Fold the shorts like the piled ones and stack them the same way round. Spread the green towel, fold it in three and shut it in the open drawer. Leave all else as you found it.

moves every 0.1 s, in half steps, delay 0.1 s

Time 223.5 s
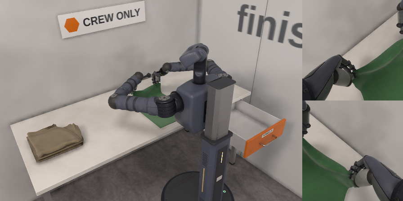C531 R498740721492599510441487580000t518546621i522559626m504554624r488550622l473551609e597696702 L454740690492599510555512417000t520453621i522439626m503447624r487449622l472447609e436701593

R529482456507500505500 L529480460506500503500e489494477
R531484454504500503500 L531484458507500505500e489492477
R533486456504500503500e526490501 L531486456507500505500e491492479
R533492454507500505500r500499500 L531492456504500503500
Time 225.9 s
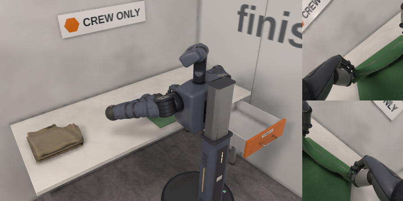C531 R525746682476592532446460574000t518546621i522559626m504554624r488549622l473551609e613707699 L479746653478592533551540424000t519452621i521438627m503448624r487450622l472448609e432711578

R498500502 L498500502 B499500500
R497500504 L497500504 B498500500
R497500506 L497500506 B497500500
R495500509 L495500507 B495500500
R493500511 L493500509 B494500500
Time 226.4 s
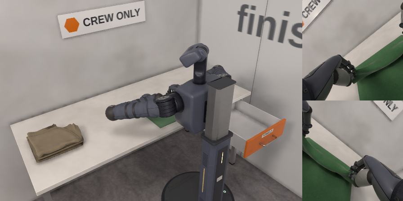C531 R525747683476592532446460574000t518546621i522559626m504554624r488549622l473551609e613707699 L479746653477592533551540424000t519452621i521438627m503448624r487450622l472448609e433711577

R491498511 L491498511 B493500500
R492498513 L492498513 B491500500
R490500513 L490500515 B490500500
R490500515 L488500518 B490500500
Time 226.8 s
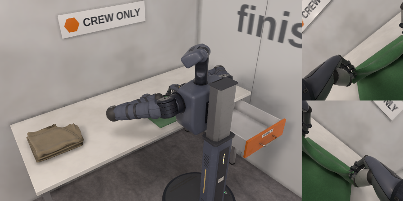C531 R525746683476592532446460574000t518546621i522559626m504554624r488549622l473551609e616706696 L479746653478592533551540424000t519452621i521438627m503448624r487450622l472448609e434711574

R486500518 L486500518 B489500500
R485500522 L486500520 B487500500
R485498522e498490502 L487498522e499490506 B486500500
R487498522e498490502 L485498522 B486500500
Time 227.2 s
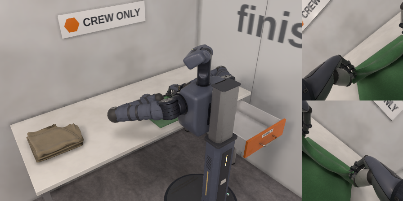C531 R524747683476592532446460574000t518546621i522559626m504554624r488549622l473551609e618706692 L479746653478592533551540424000t519452621i521438627m503448624r487450622l472448609e437710570

R485500522e498494502 L483500524 B486500500
R483500524e496498500 L483500526 B485500500
R481500526e496494502 L483500526 B484500500
R483500526 L483498524 B483500500
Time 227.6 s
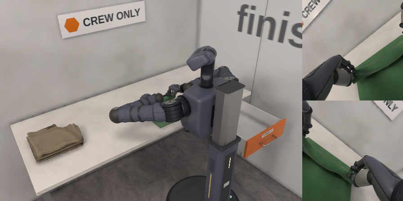C531 R525747683476592532446460574000t518546621i522559626m504554624r488549622l473551609e621704687 L479746654477592533551540423000t519452621i521438627m503448624r487450622l472448609e441708566

R483500526 L483498526 B483500500
R481498526 L481500526 B484500500
R481498526 L481500528 B484500500
R481500528 L481500528 B483500500
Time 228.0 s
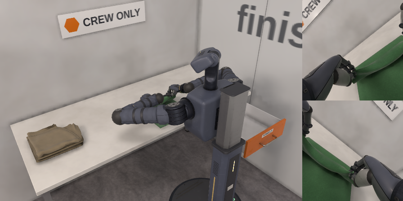C531 R525746683476592532446460574000t518546621i522559626m504554624r488549622l473551609e624704682 L479746653477592533551540424000t519452621i521438627m503448624r487450622l472448609e445708561

R481500526 L481500526 B483500500
R483498526 L481498525e501492508 B483500500
R483498526 L481498525e501492508 B484500500
R481500526 L483500526e501496508 B485500500
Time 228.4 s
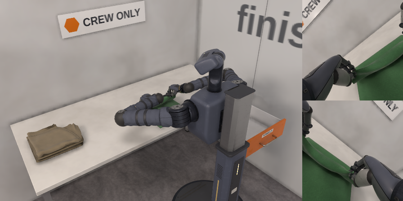C531 R525746683476592532446460574000t518546621i522559626m504554624r488549622l473551609e626703676 L479746653477592533551540423000t519452621i521438627m503448624r487450622l472448609e449707557

R483500524 L485500526e503500510 B485500500
R485500524 L483500524e503498510 B485500500
R485498522 L484500520e503496510 B486500500
R484500520 L486500520 B487500500
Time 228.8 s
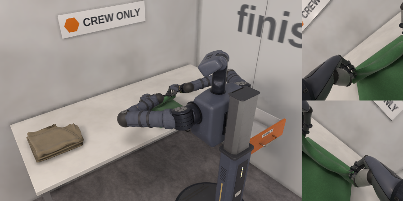C531 R525747683476592532446460574000t518546621i522559626m504554624r488549622l473551609e628703670 L479746654478592533551540423000t519452621i521438627m503448624r487450622l472448609e454706554

R486500520 L486500520 B488500500
R488500520e492494501 L486498520 B489500500
R490500517e492494501 L488498518 B489500500
R490500513e492496501 L490500513 B490500500
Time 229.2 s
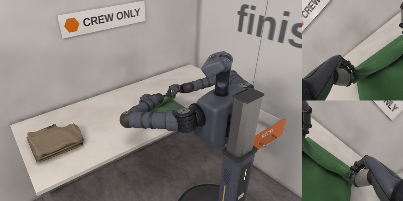C531 R525746683476592532446460574000t518546621i522559626m504554624r488549622l473551609e629702666 L479746653478592533551540424000t519452621i521438627m503448624r487450622l472448609e457706551

R491500511 L491500511 B492500500
R491498511 L493498511 B493500500
R493500511 L493500511 B494500500
R495500507 L495500507 B496500500
